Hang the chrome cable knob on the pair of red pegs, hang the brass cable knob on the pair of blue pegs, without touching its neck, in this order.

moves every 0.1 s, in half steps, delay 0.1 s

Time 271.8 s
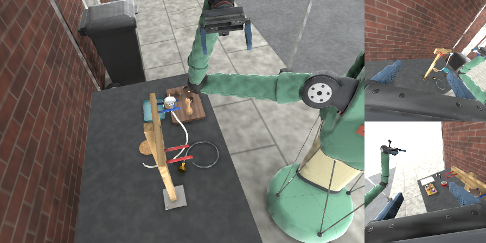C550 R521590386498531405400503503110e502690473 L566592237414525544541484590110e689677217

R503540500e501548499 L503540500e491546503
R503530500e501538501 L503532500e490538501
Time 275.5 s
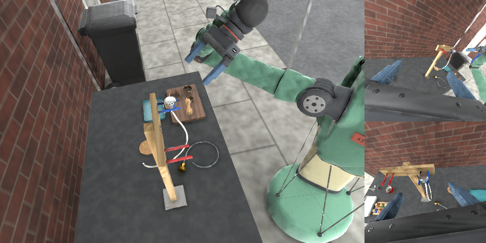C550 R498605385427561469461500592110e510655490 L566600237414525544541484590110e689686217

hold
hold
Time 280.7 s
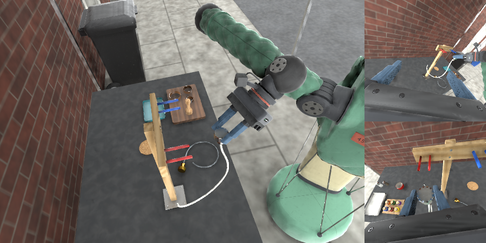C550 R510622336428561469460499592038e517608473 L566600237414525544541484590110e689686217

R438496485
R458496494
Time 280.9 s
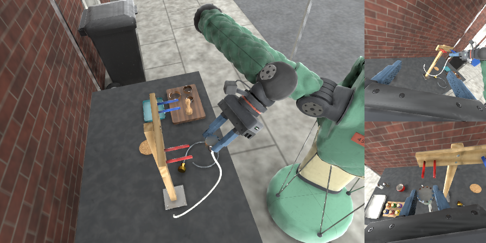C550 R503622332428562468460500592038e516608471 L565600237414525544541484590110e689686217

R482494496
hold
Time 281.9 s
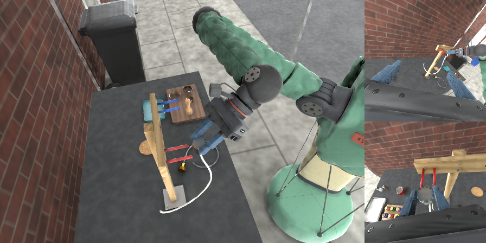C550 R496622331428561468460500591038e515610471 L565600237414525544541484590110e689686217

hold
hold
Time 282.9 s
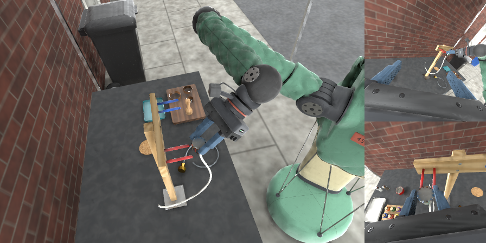C550 R495622331428561468460500591038e514610471 L566600237414525544541484590110e689686217

R456498493
R453498493
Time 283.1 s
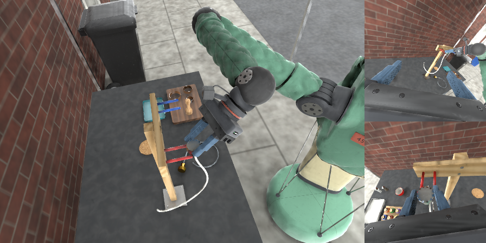C550 R491622329428561468459500591038e514610470 L566600237414525544541484590110e689686217

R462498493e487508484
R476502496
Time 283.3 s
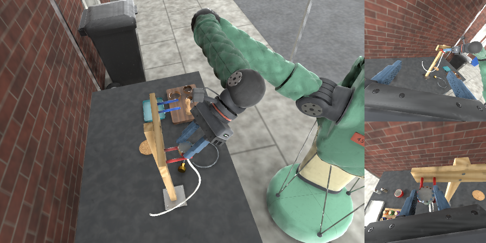C550 R486622329428561468459500591038e513611470 L565600237414525544541484590110e689686217

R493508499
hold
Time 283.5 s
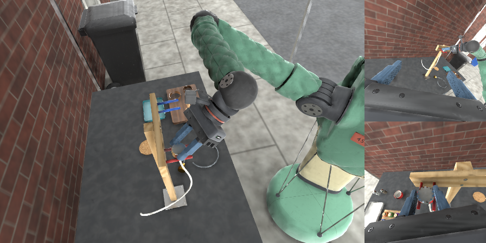C550 R482623328428561468460500591038e512613469 L565600237414525544541484590110e689686217

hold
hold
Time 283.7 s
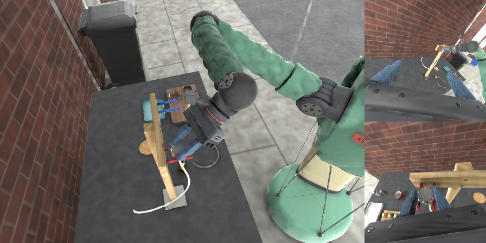C550 R482623328427561468460500591038e512613470 L566600237414525544541484590110e689686217

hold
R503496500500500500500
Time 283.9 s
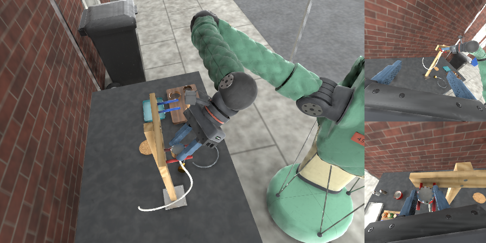C550 R482623328427561468459500591038e512613470 L566600237414525544541484590110e689686217

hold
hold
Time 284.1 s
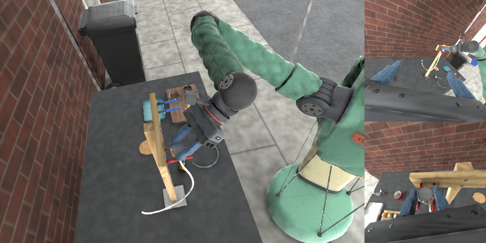C550 R482623328428561468459500591038e512613469 L566600237414525544541484590110e689686217

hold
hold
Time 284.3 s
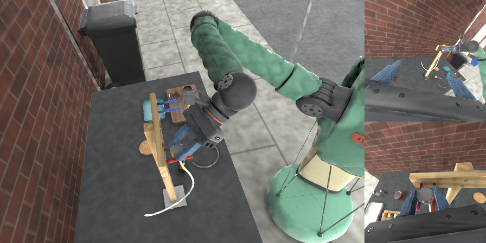C550 R482623328428561468459500591038e512613469 L565600237414525544541484590110e689686217

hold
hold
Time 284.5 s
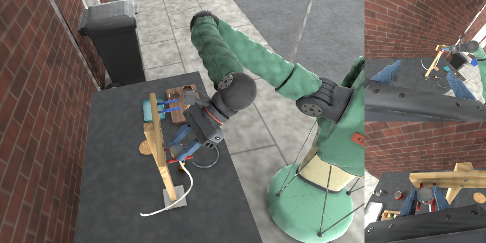C550 R482623328427561468459500591038e512613469 L565600237414525544541484590110e689686217

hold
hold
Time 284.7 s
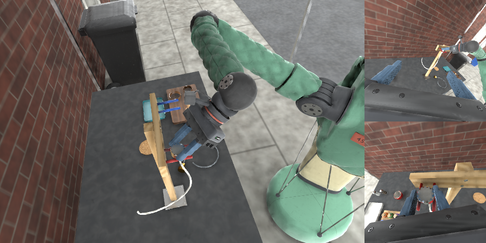C550 R482623328427561468459500591038e512613469 L566600237414525544541484590110e689686217

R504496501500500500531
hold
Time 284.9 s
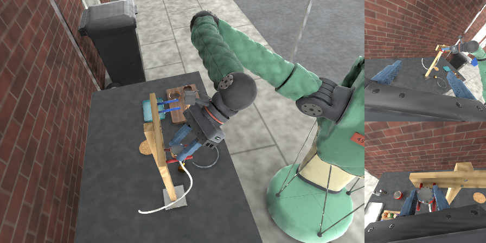C550 R482623328427561468459500591038e512613469 L566600237414525544541484590110e689686217

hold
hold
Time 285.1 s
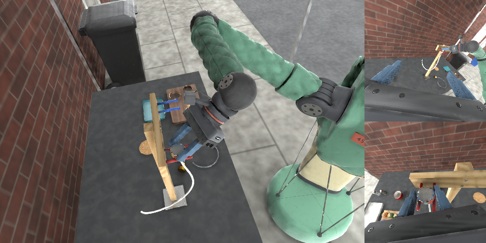C550 R482623328428561468459500591053e512613469 L566600237414525544541484590110e689686217

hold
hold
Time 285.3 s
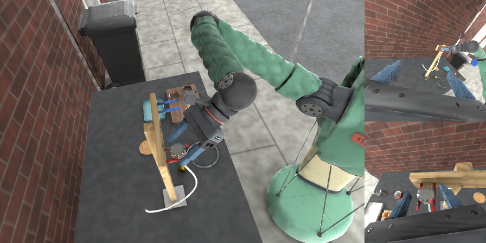C550 R482623328428561468459500591069e512613469 L566600237414525544541484590110e689686217

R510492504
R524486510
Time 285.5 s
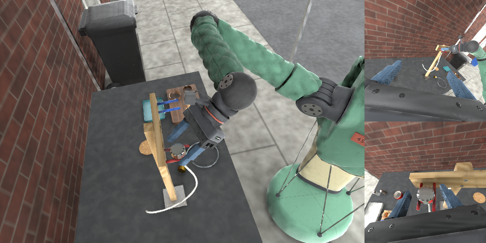C550 R482623328428561468459500591069e512613469 L566600237414525544541484590110e689686217

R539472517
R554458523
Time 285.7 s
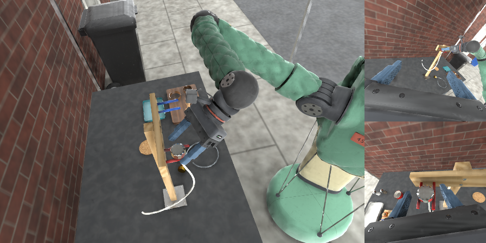C550 R484622329428561468460500591069e513612470 L565600237414525544541484590110e689686217

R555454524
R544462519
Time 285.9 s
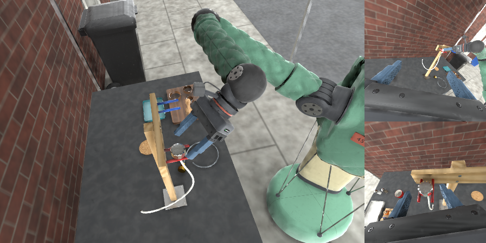C550 R489618331428561468459500591069e514611471 L565600237414525544541484590110e689686217

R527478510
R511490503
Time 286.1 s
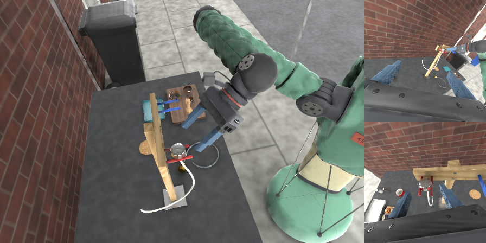C550 R494614333427561468459500591069e516609473 L566600237414525544541484590110e689686217

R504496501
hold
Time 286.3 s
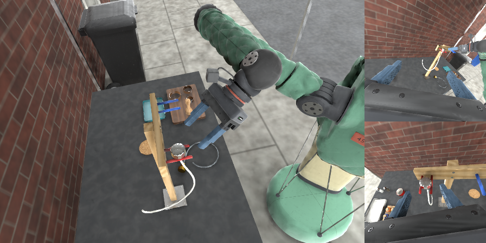C550 R495613333427561468459500591069e516609473 L566600237414525544541484590110e689686217

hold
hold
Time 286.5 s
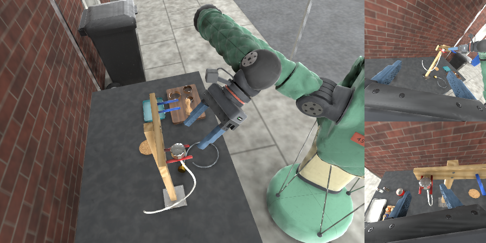C550 R494614333428561468460500591069e516609473 L565600237414525544541484590110e689686217

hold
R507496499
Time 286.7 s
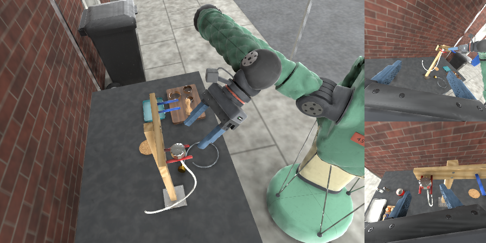C550 R495613334428561468460500591069e516609473 L565600237414525544541484590110e689686217

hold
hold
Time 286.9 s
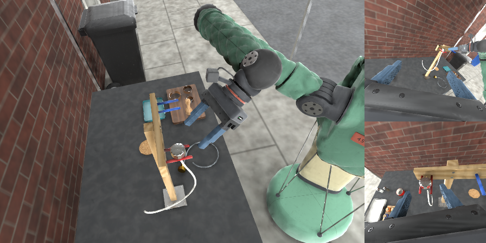C550 R495613333428561468459500591069e516608473 L566600237414525544541484590110e689686217

hold
hold
